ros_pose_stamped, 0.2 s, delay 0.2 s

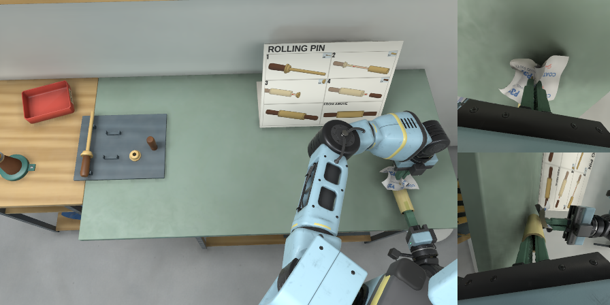R 454 78 42, 71 68 -19, -8 34 94, 7. L 532 148 55, -14 -15 -98, 69 -73 1, 3. Base. Camera -76 362 1097, 29 23 -93, 63 -78 0
right_pose: {position: {x: 0.4545, y: 0.0779, z: 0.0418}, orientation: {x: 0.191, y: 0.747, z: 0.540, w: 0.337}}
right_gripper: {position: 0.0070}
left_pose: {position: {x: 0.5318, y: 0.1478, z: 0.0550}, orientation: {x: 0.925, y: 0.367, z: -0.092, w: 0.043}}
left_gripper: {position: 0.0033}
base: {forward: 0.0000, left: 0.0000, turn_left: 0.000}

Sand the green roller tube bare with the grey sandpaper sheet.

right_pose: {position: {x: 0.4552, y: 0.0765, z: 0.0418}, orientation: {x: 0.212, y: 0.741, z: 0.550, w: 0.323}}
right_gripper: {position: 0.0220}
left_pose: {position: {x: 0.4799, y: 0.1013, z: 0.0634}, orientation: {x: 0.925, y: 0.368, z: -0.090, w: 0.039}}
left_gripper: {position: 0.0062}
base: {forward: 0.0000, left: 0.0001, turn_left: 0.000}
